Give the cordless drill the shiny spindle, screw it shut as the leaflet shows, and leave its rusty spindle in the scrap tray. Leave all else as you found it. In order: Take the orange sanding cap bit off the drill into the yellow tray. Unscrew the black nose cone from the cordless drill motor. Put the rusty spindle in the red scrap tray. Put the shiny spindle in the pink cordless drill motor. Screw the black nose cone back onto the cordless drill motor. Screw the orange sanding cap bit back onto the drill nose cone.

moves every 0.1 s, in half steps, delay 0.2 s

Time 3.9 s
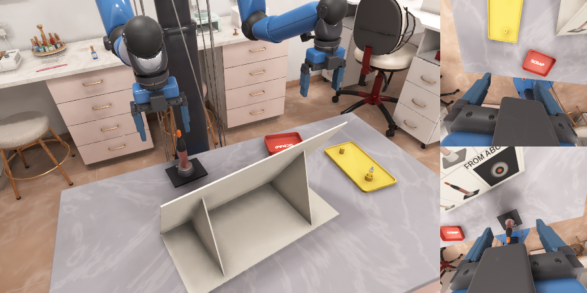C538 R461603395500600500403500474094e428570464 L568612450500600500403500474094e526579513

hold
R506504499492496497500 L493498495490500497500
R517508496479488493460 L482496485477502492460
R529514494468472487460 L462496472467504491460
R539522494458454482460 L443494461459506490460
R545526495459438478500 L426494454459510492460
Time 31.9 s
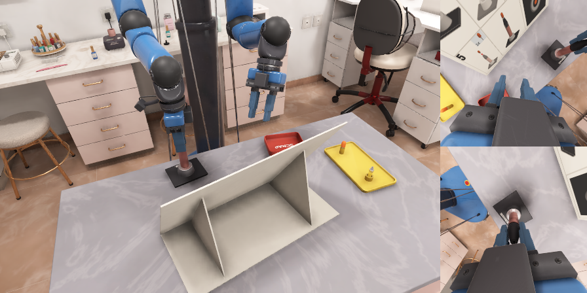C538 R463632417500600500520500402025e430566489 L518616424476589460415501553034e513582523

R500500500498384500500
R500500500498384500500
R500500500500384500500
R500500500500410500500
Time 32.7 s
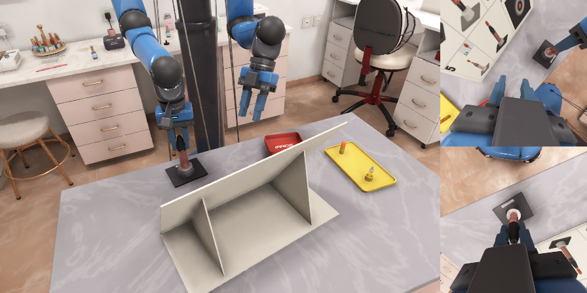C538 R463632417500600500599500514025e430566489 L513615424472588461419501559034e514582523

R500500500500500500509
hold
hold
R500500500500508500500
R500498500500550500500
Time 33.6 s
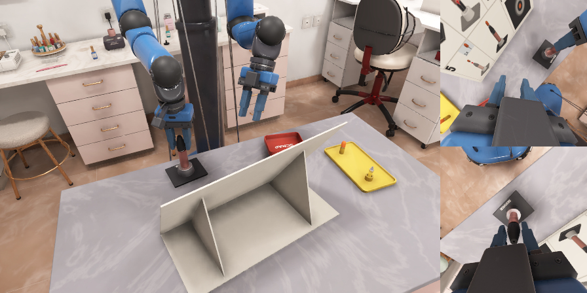C538 R463632417500600500598500478034e430566489 L513615424472588461419501559034e514582523

R500500500500614500500
R500500500500614500500
R500498500500616500500
R500498500500616500500
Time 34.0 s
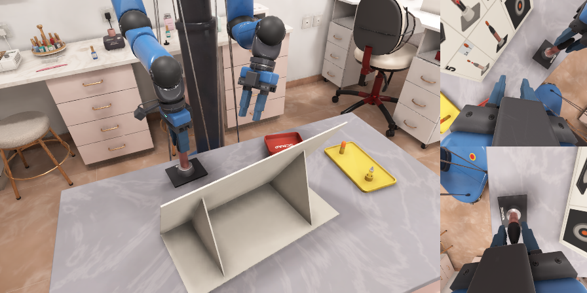C538 R463632417500600500546500411034e430566489 L513615424472588461419501559034e514582523

R500500502500616500500
R500500502500616500500
R500500500500614500500
R500498500500614500500
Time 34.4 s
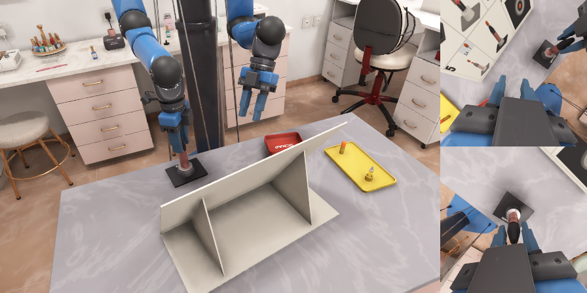C538 R463632417500600500461500408034e430566489 L513615424472588461419501559034e514582523

R500498500500616500500
R500500500500616500500
R500500500500616500500
R500500500500616498500
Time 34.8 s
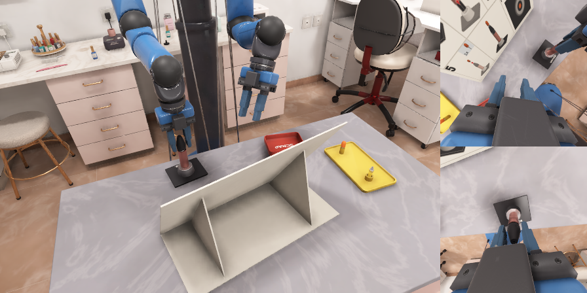C538 R463632417500600500404500470034e430566489 L513615424472588461419501559034e514582523

R500500500500608498466
R500500500500566500500
R500498500500522500500
hold
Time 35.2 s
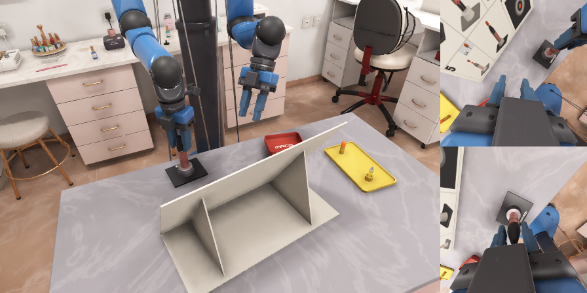C538 R463632417500600500411500545034e430566489 L513615424472588461419501559034e514582523

hold
hold
R500500500500494500500
R500500500500456500500
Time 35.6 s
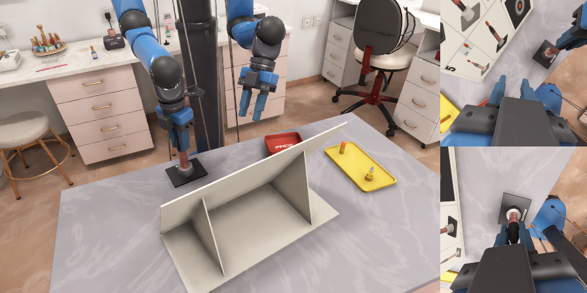C538 R463632417500600500421500561025e430566489 L513615424472588461419501559034e514582523

R500500500500416500500
R500500500500400500500
R500500500500398500500
R500500500500398500500
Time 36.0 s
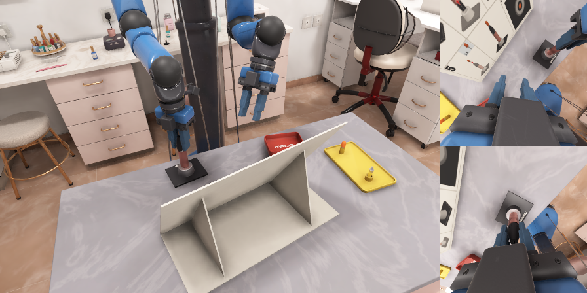C538 R463632417500600500405500533025e430566489 L513615424472588461419501559034e514582523

R500500500500396500500
R500498500500396500500
R500498500500396500500
R500498500500396500500
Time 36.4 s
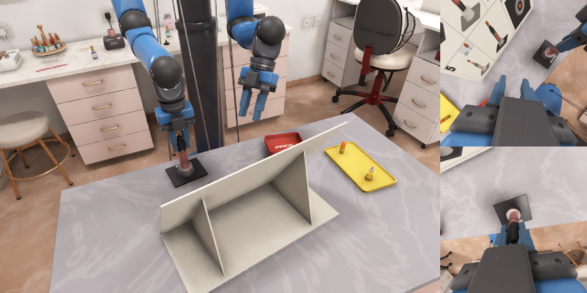C538 R463632417500600500410500456025e430566489 L513615424472588461419501559034e514582523

R500498500498398500500
R500498500498398500500
R500498500500396500500
R500498500500396500500
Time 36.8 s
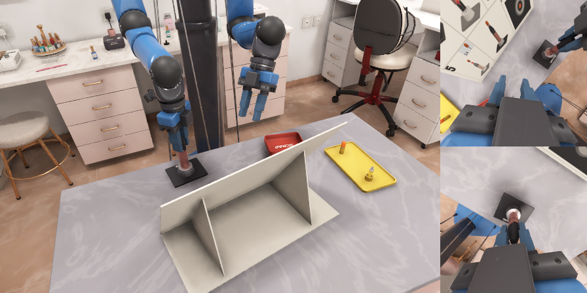C538 R463632417500600500467500406025e430566489 L513615424472588461419500559034e514582523

R500498500498396500500
R500498500498396500500
R500498500500398500500
R500498500500396500500
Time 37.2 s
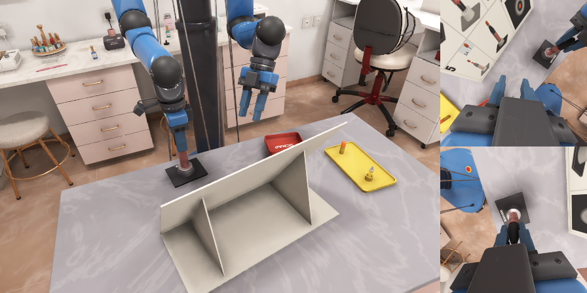C538 R463632417500600500544500410025e430566489 L513615424472588461419500559034e514582523

R500496500498394500500
R500496500498394500500
R500494500500402500500
R500496502500440500500
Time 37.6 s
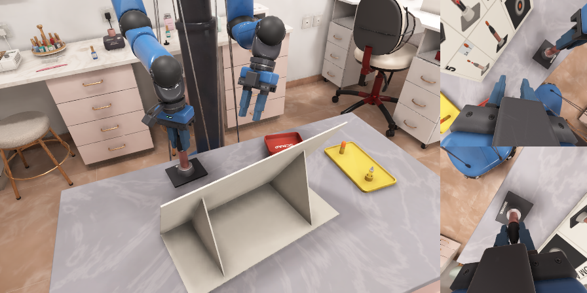C538 R463632417500600500595500468025e430566489 L513615424472588461419500559034e514582523

R500498502500480500500
hold
hold
R500484500500500500500
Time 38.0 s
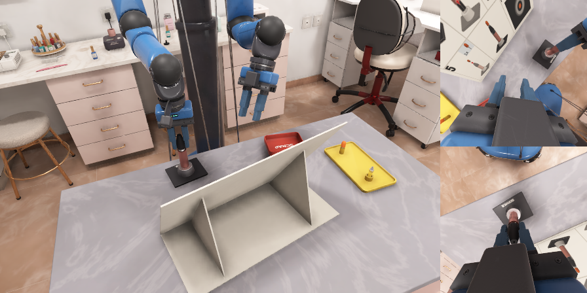C538 R463631417500600500599500514025e430566490 L513615424472588461419501559034e514582523

R500468500 L496498499
R496456501502510500500 L486496498
R492454501504526501500 L470496496502498498500
R480464497508558499500 L449498492504494499500
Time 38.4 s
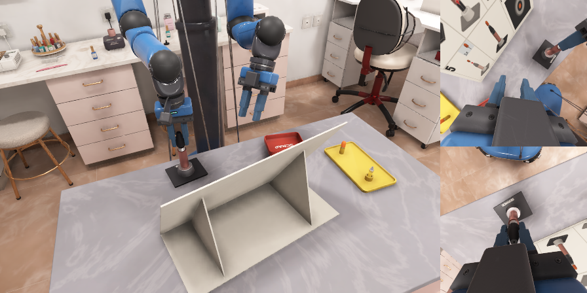C538 R464628417500600500599500514025e430566490 L513615424472588461419500559034e514582523

R466478495512588498500 L431500490505490497500
R455488491515602494500 L413502487507488495500
R449490488516604490500 L399502485509490493500
R443492487516604488500 L395502484513490494500
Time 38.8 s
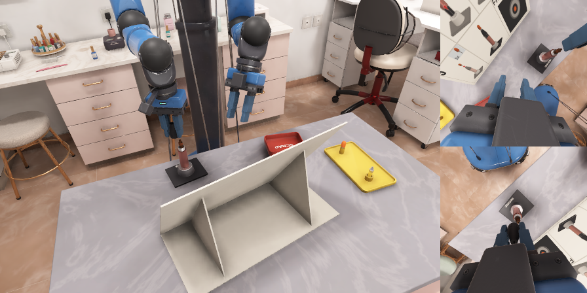C538 R459620417502600505596500472025e428566488 L502614422475589462417500556034e514582521

R442494485515606484500 L399502487515492492500
R440494483509606481500 L411502488515494492500
R440494483505604479500 L423502490513494494500
R444494481502602474500 L438502493511496496500
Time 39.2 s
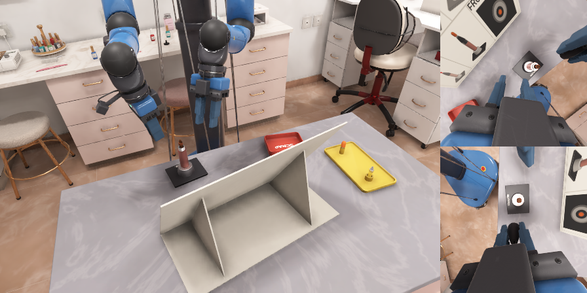C538 R447618414518598509547500412025e420566486 L480615419483594469413501549034e512582511

R448494480498600473500 L452502497509498497500
R456496483491592476500 L466502497504498499500
R466498487489578480500 L480502499502498500500
R475498490492552487500 L492502501502500500500
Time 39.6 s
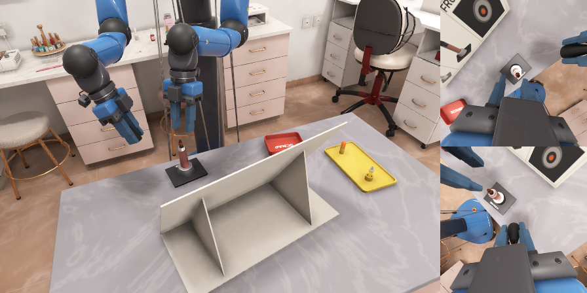C538 R436617410535594493480500402025e410572495 L467616417488596476411501546034e506580500

R481500493495526493500 L498500500
R489502494498510498500
hold
R500500500500500500500
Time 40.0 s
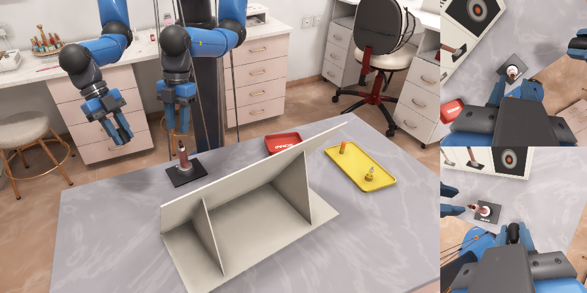C538 R428617407537587468435500424025e408577505 L463616417489597478411500546034e504579499

hold
hold
hold
hold
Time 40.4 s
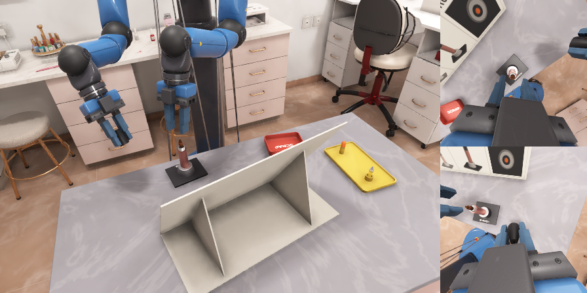C538 R428617407537587468434500425025e408577505 L463617417489597478411500546034e505579499

L500512500
L500524500
L500532500
L500536500
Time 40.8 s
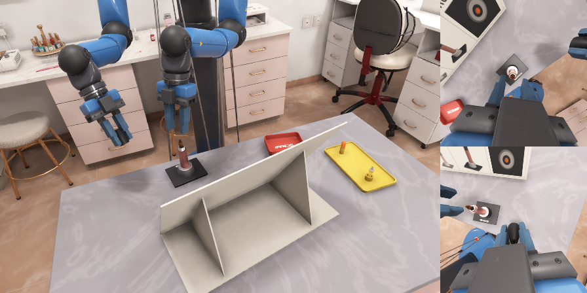C538 R428617407537587468434500425025e408577505 L463617417489597478411500546034e505580499

L500534502
L500530502
L500524502
L500516500
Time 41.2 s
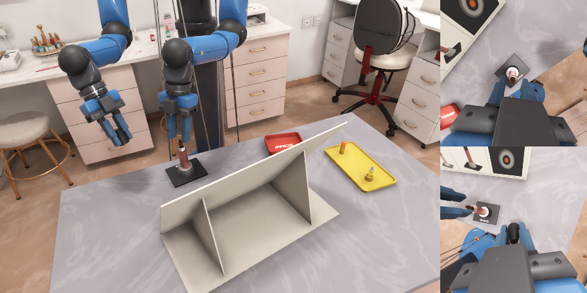C538 R428617407537587468434500425025e408577505 L463625417489597478411500546034e505580500

L500508500
hold
hold
L500498500500500500466
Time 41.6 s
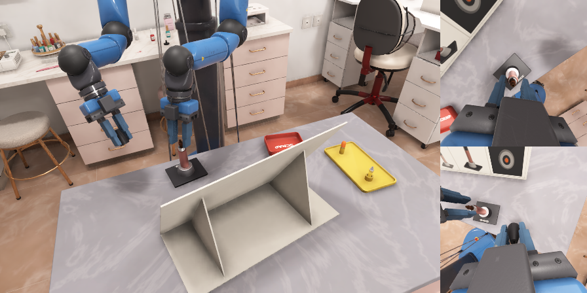C538 R428617407537587468434500425025e408577505 L463629417489597478411500546034e505580500

hold
hold
hold
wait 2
L500498502
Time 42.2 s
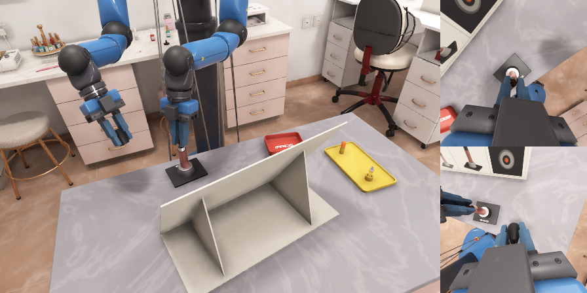C538 R428617407537587468434500425025e408577505 L463629417489597478411500546011e505580500

L500488502
L500478500
L500470500
L500470500
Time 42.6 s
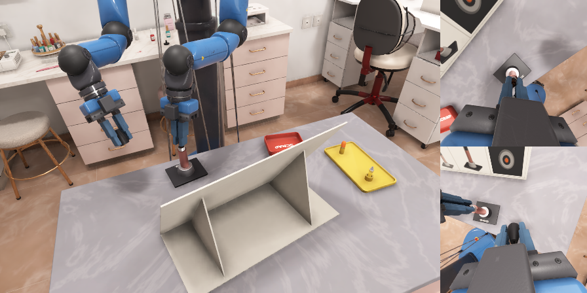C538 R428617407537587468434500425025e408577505 L463628417489597478411500546010e505580500

L500474502
L500482502
hold
hold
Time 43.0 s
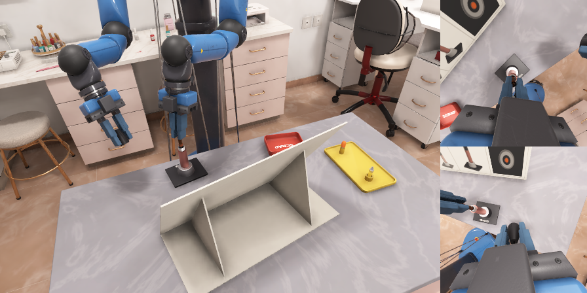C538 R428617407537587468434500425025e408577505 L463622417489597478411500546010e505580500

hold
L516494504498494502500
L533492509493488503500
L558498517489482504500
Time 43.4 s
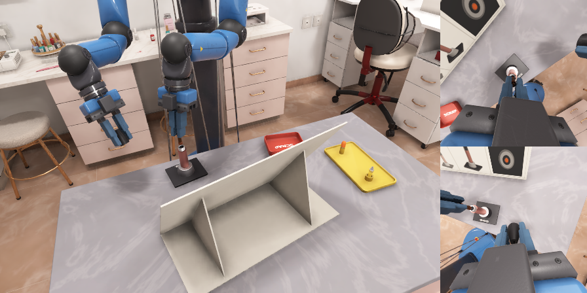C538 R428617407537587468434500425025e408577505 L463621417489597478411500546010e505580500

L579506524487476504500
L598514531485472504500
L610520535483472504500
L614524537483472504500
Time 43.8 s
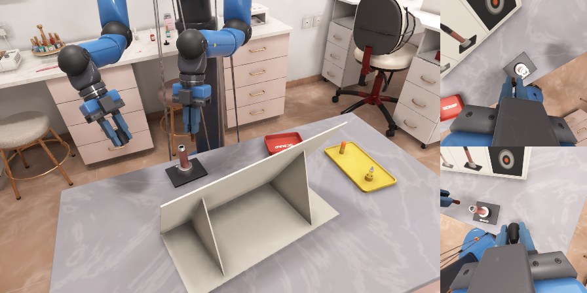C538 R428617407537587468434500425025e408577505 L475621420489595470406500533010e511582510

L614526537484470502500
L614528535484470502500
L616528536484468500500
L616530534482466497500
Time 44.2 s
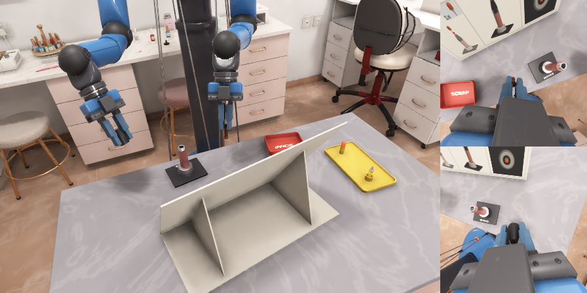C538 R428617407537587468434500425025e408577505 L499626428494590457401500512010e517581531

L614530534482466497500
L593526528484470496500
L550516516
L516506504498494498500
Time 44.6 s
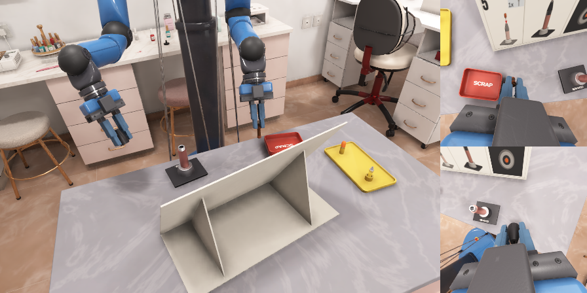C538 R428617407537587468434500425025e408577505 L521631434504585447400499491010e511578546

hold
hold
hold
L514506504502486500500
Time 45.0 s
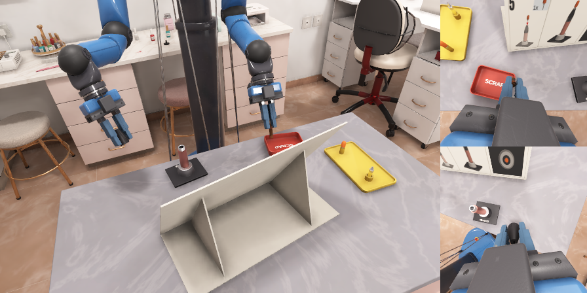C538 R428617407537587468434500425025e408577505 L531634437512582444402500480010e509577548

L529514506504470503500
L543520511506454503500
L553526512508444503500
L549530511506448503500
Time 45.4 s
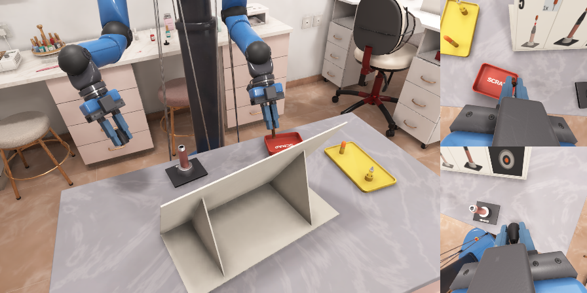C538 R428617407537587468434500425025e408577505 L533635438515583446404500473010e509577547

L537532510504462503500
L519532507502480500500
L505530505502492500500
L500524500
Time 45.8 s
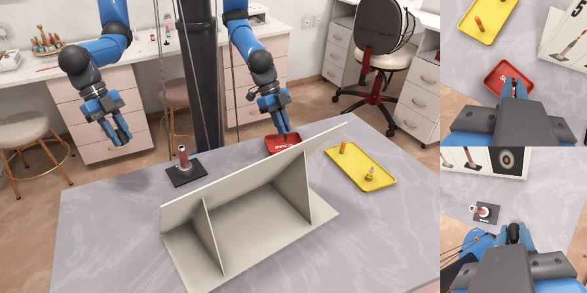C538 R428617407537587468434500425025e408577505 L544642440532585459422499438010e510579542

L498518500500500500524
L498510500
hold
hold
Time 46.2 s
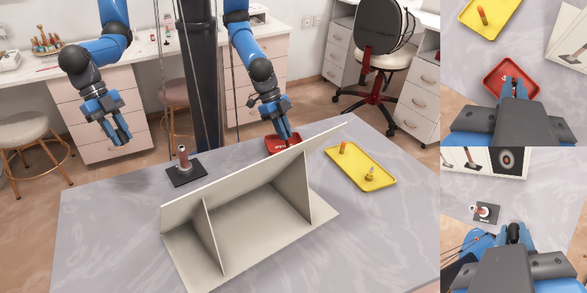C538 R428617407537587468434500425025e408577505 L545648441533586461424500435010e510580540

hold
hold
hold
hold
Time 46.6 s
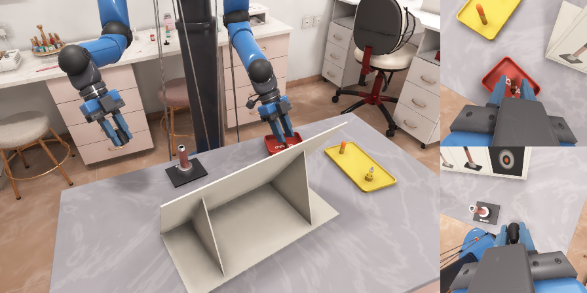C538 R428617407537587468434500425025e408577505 L544648440533586461424500435033e511580540

hold
L500486500
L502472498
L516468488502502502500
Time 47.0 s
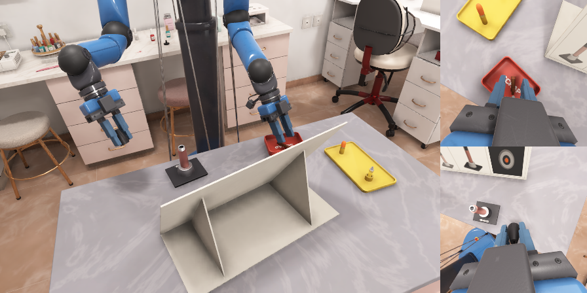C538 R428617407537587468434500425025e408577505 L544648441533586461424500435034e511580540

L534470477505504505500
L553476459509504505500
L569482444509504507500
L581486435511504508500
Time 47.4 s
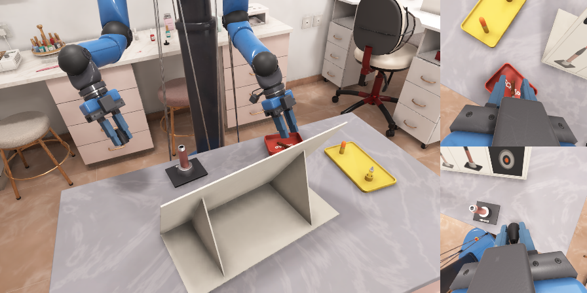C538 R428617407537587468434500425025e408577505 L548642438531587462423499436034e510580537

L585486432511504508500
L585484432509504507500
L585482434509504507500
L583482436511504506500
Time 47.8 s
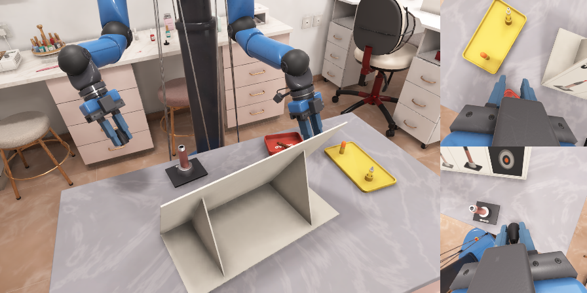C538 R428617407537587468434500425025e408577505 L565639424525591468421500439034e516582516

L578484437511504506500
L571488442509504505500
L562490449507504505500
L549494459505502505500
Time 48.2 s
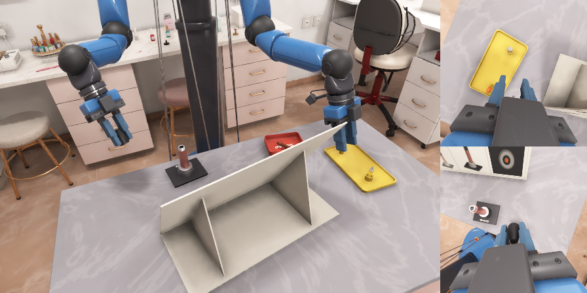C538 R428617407537587468434500425025e408577505 L583635410519595474419500441034e530577493

L539498470505502505500
L525504482504502503500
L514506490
L505506497
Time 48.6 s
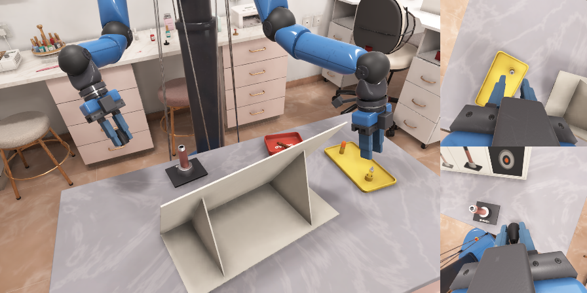C538 R428617407537587468434500425025e408577505 L594635400514597479418500443034e542568479

L500500498500500500500
hold
hold
hold
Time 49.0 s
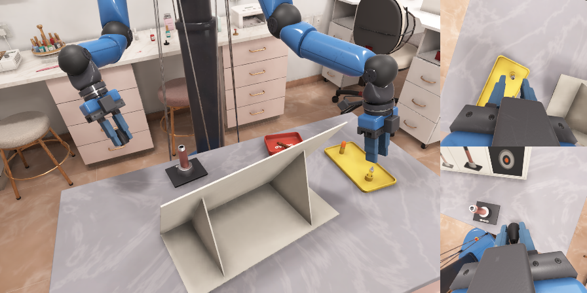C538 R428617407537587468434500425025e408577505 L596636399514597479417500444034e544566476

L500512500
L500524500
L498532500
L498536498
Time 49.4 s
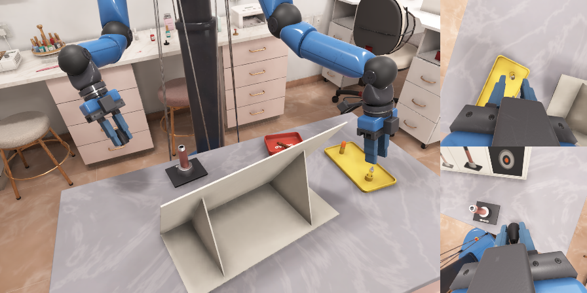C538 R428617407537587468434500425025e408577505 L596638399514597480417500444034e544566476

L500536498
L500530500
L500522502
L500516502
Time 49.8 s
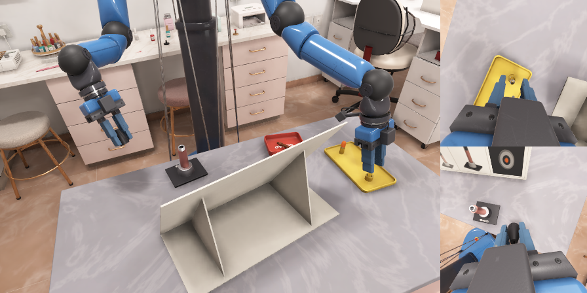C538 R428617407537587468434500425025e408577505 L596645398514597480417500444034e545564474

hold
hold
L500498500500500500466
L500500500
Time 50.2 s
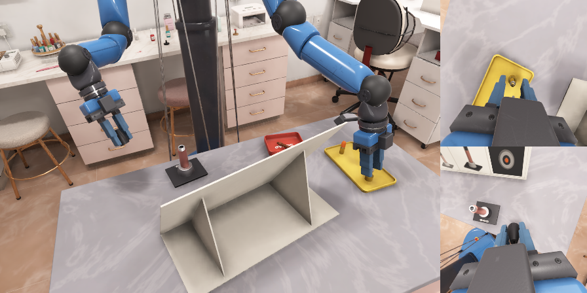C538 R428617407537587468434500425025e408577505 L596648399514597480417500444034e546563473

hold
hold
hold
hold
hold
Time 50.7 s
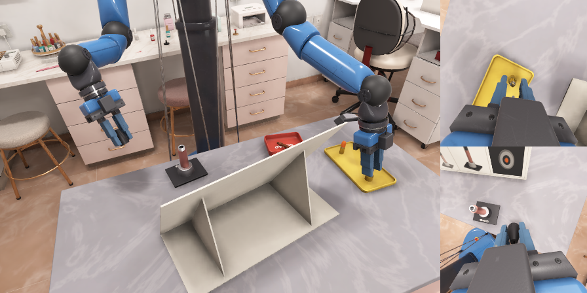C538 R428617407537587468434500425025e408577505 L596648399514597480417500444022e546563472

hold
L500498500
L500490500
L500482500
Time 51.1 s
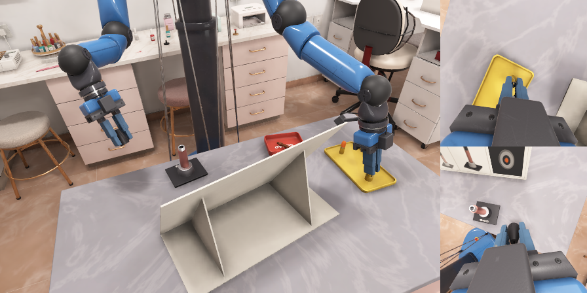C538 R428617407537587468434500425025e408577505 L596648399514597480417500444010e546563472

L500476502
L500474502
L500480500
L500486500
